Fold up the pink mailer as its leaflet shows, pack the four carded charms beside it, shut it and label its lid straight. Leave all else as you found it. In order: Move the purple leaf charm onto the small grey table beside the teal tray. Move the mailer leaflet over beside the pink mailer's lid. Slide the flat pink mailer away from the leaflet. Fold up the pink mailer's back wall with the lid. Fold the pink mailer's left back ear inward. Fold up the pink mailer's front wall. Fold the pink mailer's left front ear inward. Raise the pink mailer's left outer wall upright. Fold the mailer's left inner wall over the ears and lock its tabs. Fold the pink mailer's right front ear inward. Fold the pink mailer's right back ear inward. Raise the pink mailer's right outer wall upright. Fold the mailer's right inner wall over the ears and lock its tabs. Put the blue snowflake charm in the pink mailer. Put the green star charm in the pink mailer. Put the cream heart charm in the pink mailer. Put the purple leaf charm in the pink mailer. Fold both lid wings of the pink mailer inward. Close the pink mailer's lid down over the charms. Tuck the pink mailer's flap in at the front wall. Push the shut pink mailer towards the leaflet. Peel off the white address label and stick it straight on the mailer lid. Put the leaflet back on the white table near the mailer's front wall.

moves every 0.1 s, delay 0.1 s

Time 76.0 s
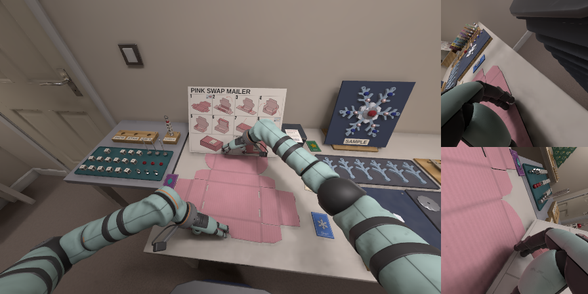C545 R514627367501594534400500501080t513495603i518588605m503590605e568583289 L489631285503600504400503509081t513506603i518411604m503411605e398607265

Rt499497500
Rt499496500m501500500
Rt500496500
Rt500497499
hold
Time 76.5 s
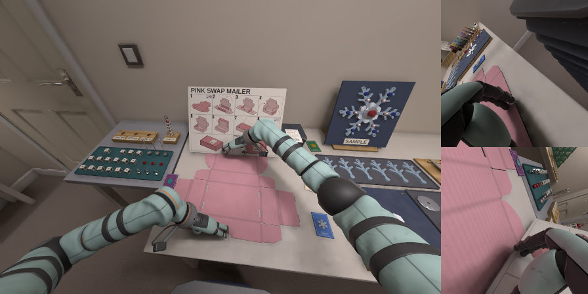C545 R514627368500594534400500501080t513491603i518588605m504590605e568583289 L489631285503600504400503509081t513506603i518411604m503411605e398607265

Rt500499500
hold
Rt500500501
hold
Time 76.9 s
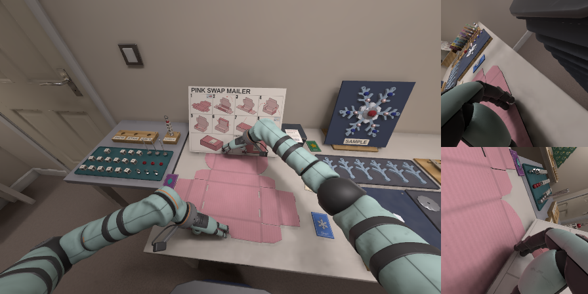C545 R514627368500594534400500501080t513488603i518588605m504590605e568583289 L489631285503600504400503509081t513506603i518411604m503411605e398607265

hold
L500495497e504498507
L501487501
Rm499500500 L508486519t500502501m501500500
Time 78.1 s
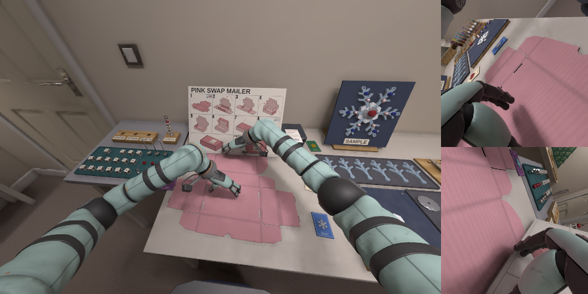C545 R514627367500594534400500501080t513489603i518588605m503590605e568583289 L501627318500600503401500516081t513511603i518411604m504411605e417599287

Rm500499500 L500510501
L499510499
L500509499
L500509499
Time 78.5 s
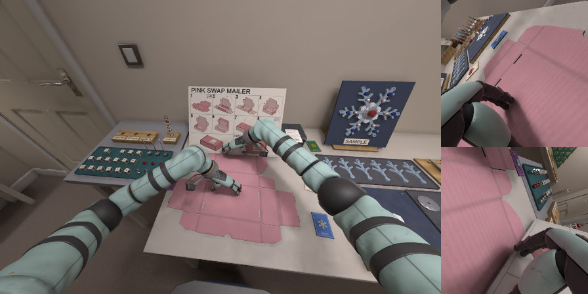C545 R514627368500594534400500501080t513489603i518588605m503590605e568583289 L502631320501600503401501515081t513511603i518411604m504411604e419601286

hold
L502508497m500499502
L503508493
L503508487
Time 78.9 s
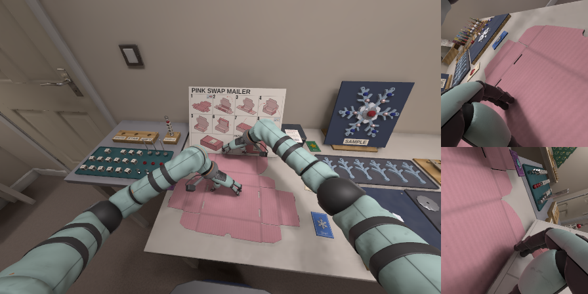C545 R514627368500594534400500501080t513489603i518588605m503589605e568583290 L502632321503600504401502515081t512512603i518411604m503412604e419602286

L502508483499499503500t502497501m502496502
Rm500501500 L501508479m503496502
L499508477499499504500t504496501
L498507477m505500502
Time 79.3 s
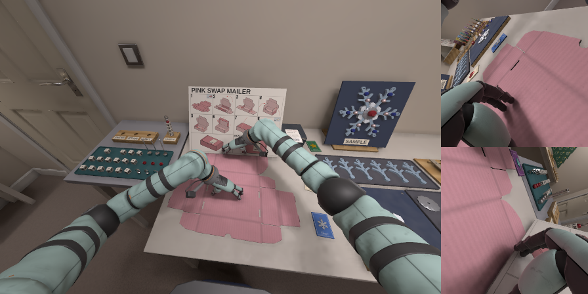C545 R514627368500594534400500501080t513489603i518588605m504590605e568583289 L503631315504600504401503513081t510512602i518411604m498408604e417604283

L498507478499500503500t506496502m507504503
L499507485t507496502m508507503
Lt508496502m508510503
Li501500500m508512503
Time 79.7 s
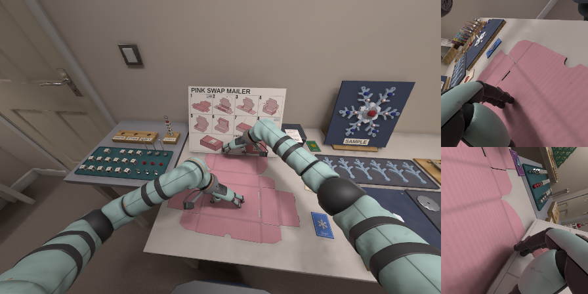C545 R514627368500594534400500501080t513489603i518588605m504590605e568583289 L502632308503600505401502511081t509512602i517411604m499402604e415605281

Rm500499500 Lt508495502m508514503
Lt508495502m508515503
Lt508495502m507516503
L499506496t508494502m506516503
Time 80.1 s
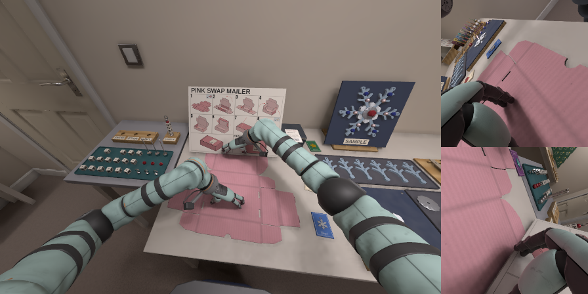C545 R514627368500594534400500501080t513489603i518588605m504590605e568583289 L502632308503600505401502512081t511512603i518411604m503404604e415605281

Rm499500500 L498499496499500503500t508494502m505517502e503500501
L498491498499499503500m504517502
L495488503499493502500m502513501
L492488508499486501500t497502499m499498500
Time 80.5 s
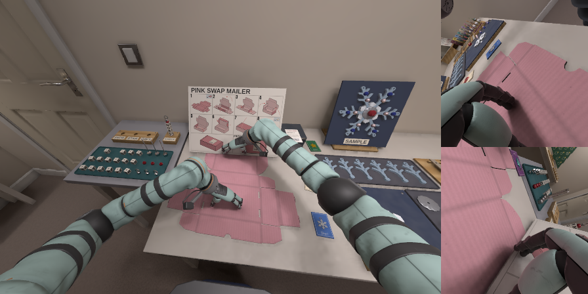C545 R514627368500594534400500501080t513489603i518588605m503590605e568583289 L502629307501600503400501510079t519507605i519411604m508420606e414604281

L491492511500483500500t494504499m497491499
L491496512500482500500m497490499
L490498512499482500500m498493499
L490498512499482500500m497497499
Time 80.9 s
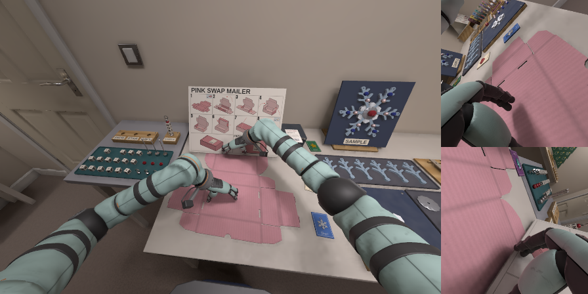C545 R514627368500594534400500501080t513489603i518588605m503590605e568583289 L498627312500600503401501487081t514510604i518411604m506414606e411603280

L491498512500481500500
Rm500499500 L491499512500481501500e500505495
L490498512500482501500
L490498512500482500500
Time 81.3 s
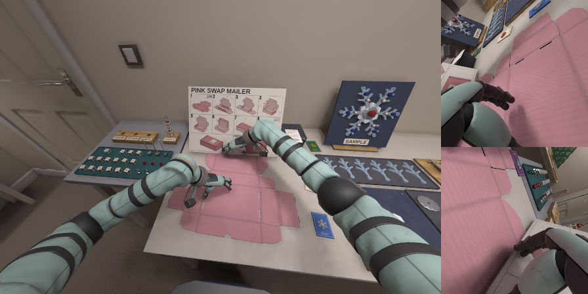C545 R514627368500594534400500501080t513489603i518588605m503590605e568583289 L493627319499600501410500456081t513510603i518411604m503411605e409604278

L491498512500481500500
L491498512500481500500
L490498512500482500500
L491498512500482500500
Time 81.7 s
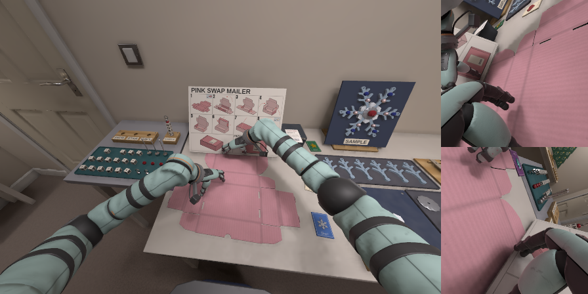C545 R514627368500594534400500501080t513489603i518588605m503589605e568583289 L489626324499600500424500435081t513510603i518411604m503411605e409605277

Rm500500501 L491498512500482500500
L491498512500482500500
L491498512500481500500
L490498512500481501500
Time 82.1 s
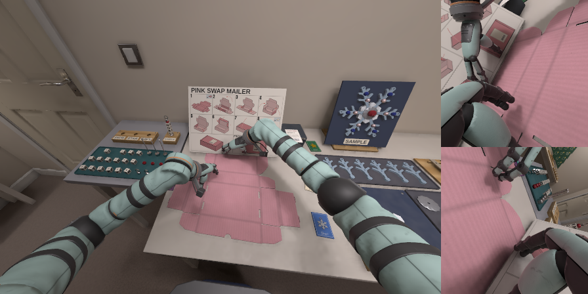C545 R514627368500594534400500501080t513489603i518588605m504589606e568583289 L485626329500600500445499417081t513510603i518411604m503411605e410606277

L490498512499482501500
Rm500500499 L491498512499482500500
L492501511500483500500
Rm499500499 L492505510500485500500
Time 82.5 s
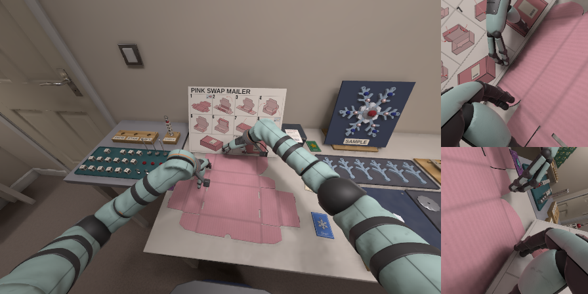C545 R514627368500594534400500501080t513489603i518588605m504589606e568583289 L481626335500600498470498404081t513510603i518411604m503411605e414607278

L495509505501491500500
L499512501
L501511499
L500509498
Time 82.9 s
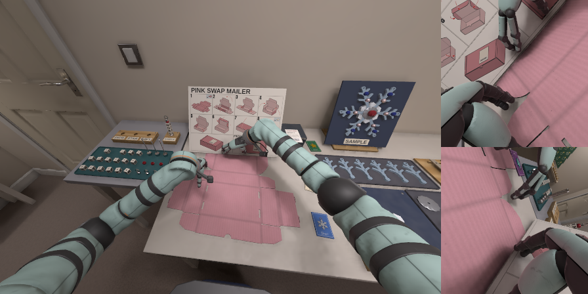C545 R514627367500594534400500501080t513489603i518588605m503589605e568583289 L478630338500600498485499401081t513510603i518411604m503411605e415608276

Rm500500501 L500504499
L500503499m500500501
Rm501500500
Lt499500500
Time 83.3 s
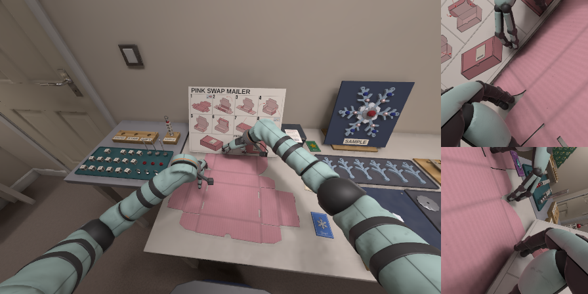C545 R514627368500594534400500501080t513489603i518588605m503590606e568583290 L478632339500600499485499401081t513511603i518411604m503410604e415609276

Lm501500501
L500503497
L500503495m501500501
L500503492498500500500
L500503488m501502502
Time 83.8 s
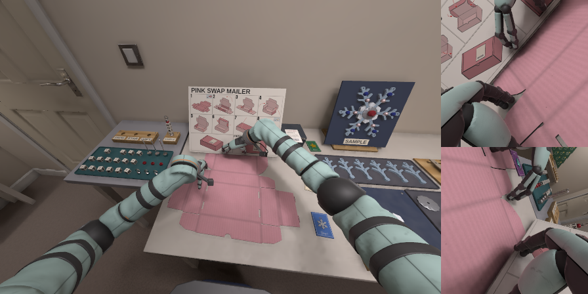C545 R514627368500594534400500501080t513489603i518588605m504589605e568583289 L478632338500600500485500401081t513509604i518411604m503408605e415609276

L500503484499500500500t500503499
Rm499500500 L500503482m501506502
Rt499500500 L501503482499500500500t501504499m500508502
L500503482499499500500i499503501m500510502
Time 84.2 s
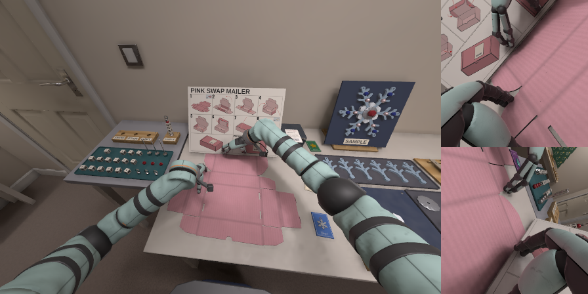C545 R514627368500594534400500501080t513489603i518588605m504590605e568583289 L478632332500600499486499401081t512509604i518409603m504405605e414611273

L500503481t500504499m500511502
L500503482t500503499m500511502
Rm499500501 L500503488i500503501m500512501
L500503494498500501500i500503501m500512501
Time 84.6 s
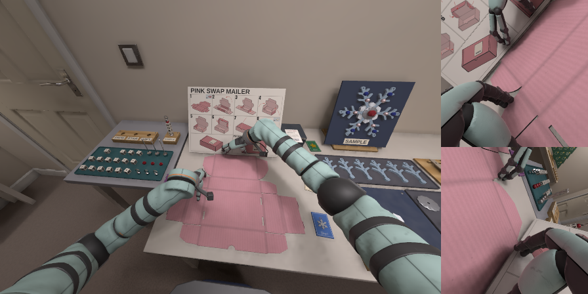C545 R514627368500594534400500501080t513489603i518588605m503590605e568583289 L478632326500600500487500401081t513512603i517410603m503406605e414614269

Li501504501m501512502
Lm501512502
Rm500499500 L500502498t499500500i501505501
L500499499498499500500t499499500i500506502m501512502
Rm500498500 L500496500498497500500i500508502
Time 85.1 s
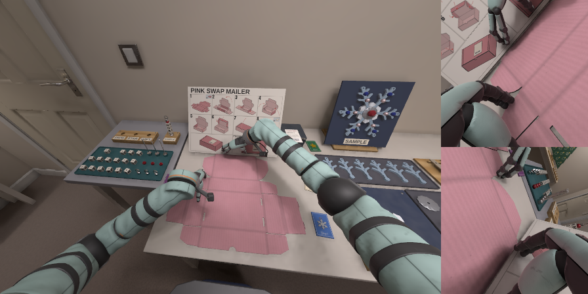C545 R514627368500594534400500501080t513489603i518588605m503590606e568583289 L478632326500600500487500401081t513513602i518412604m504409605e414614268

L501495504t500498500i499508502m500510501
L501496508t500499501i499506502
L501501506i500496499m499502500
L501504503i500492498m499493499
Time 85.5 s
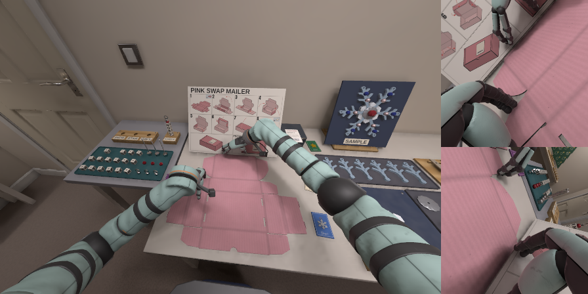C545 R514627368500594534400500501080t513489603i518588605m503589606e568583289 L478630328500600498490498401078t513511603i517420606m504420606e416614270

L500504500i500492498m499491499
Rm500501500 L500505498i500495499m500488499
L500505496m500487499
L499504494m500487499
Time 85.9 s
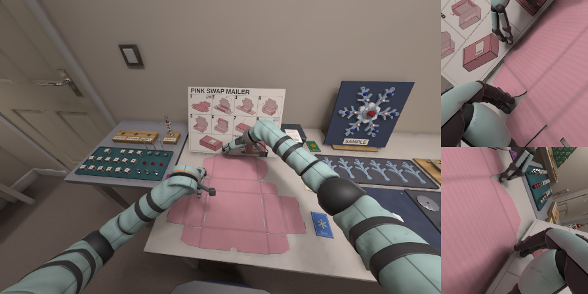C545 R514627368500594534400500501080t513489603i518588605m503589606e568583290 L479631329500600499490499401081t513511603i518411604m503418605e416614271

L498504492m500488499
L498503489m500490500
L497503485
L497503481499501500500
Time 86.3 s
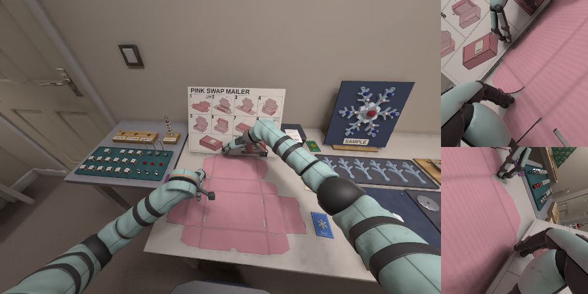C545 R514627368500594534400500501080t513489603i518588605m503590606e568583290 L478632325500600499490499401081t513509604i518410604m504406604e415615268

L497502479m499503501
L496502479500501500500t499502499m499505501
L496502479500502500500t498502499i501503501m499507502
L497502480m500508502
